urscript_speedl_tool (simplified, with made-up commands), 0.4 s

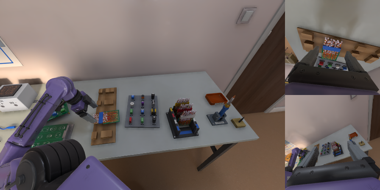R 360 164 75, -18 35 92, 95 30 7, 94. L -252 530 383, 35 93 7, -19 0 98, 85. Base. Head 35 46. Camera 609, 0 72 69, 100 0 0

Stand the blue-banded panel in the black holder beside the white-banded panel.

right: speedl(in_tool([0.000, 0.000, 0.000, 0.00, 0.00, 0.00]), a=5)
right: rq_move(0)
left: speedl(in_tool([-0.001, 0.000, 0.080, 0.00, 0.00, 0.00]), a=5)
left: rq_move(25)
set_base([0.000, 0.000, 0.000])
set_head([0.00, 0.00])
